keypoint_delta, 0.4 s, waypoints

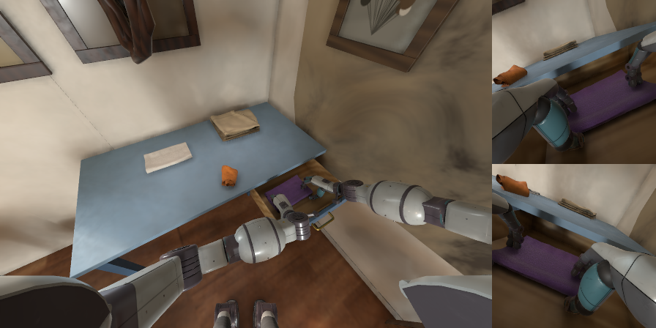R 363 844 494, -28 96 6, -48 -20 86, 52, tips 21 22 153, 30 93 155, 6 96 154. L 191 842 400, 8 96 27, 48 20 -85, 51, tips 22 -22 153, 30 -93 155, 6 -94 154. Base. Head 0 50. Camera 1544, 0 77 64, 100 0 0

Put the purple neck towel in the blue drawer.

R492502513491499517500497501t501507499i500494499m500496499 L493502513491498515499496501t500495500i500505500m500503500 B500500500 E500500
